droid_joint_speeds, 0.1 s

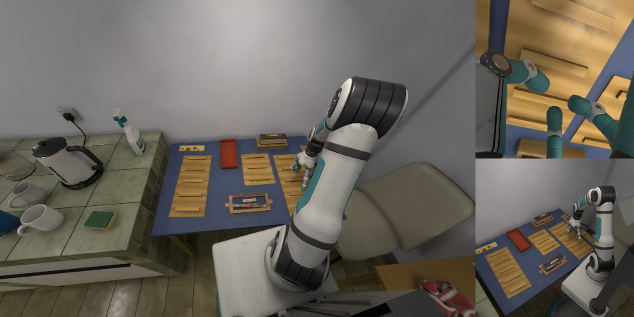R joints 38 29 114 1 37 -84, 439 -291 106, 0 1 -100, 71 71 1, 29, tips 0 -22 132, 112 -37 129, 13 18 132, -14 18 132, -111 -36 130. Torso joints 702. Base. Camera 16 166 844, 62 -16 -77, -24 -97 0

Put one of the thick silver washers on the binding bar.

[0.28, 0.30, -0.52, 0.01, 0.18, -0.99, 0.82, 0.000, 0.000, 0.000, 0.000, 0.000, 0.000, 0.000, 0.000, 0.000, 0.000, 0.000, 0.000, 0.000, 0.000, 0.000, 0.000, 0.000, 0.000, 0.00]
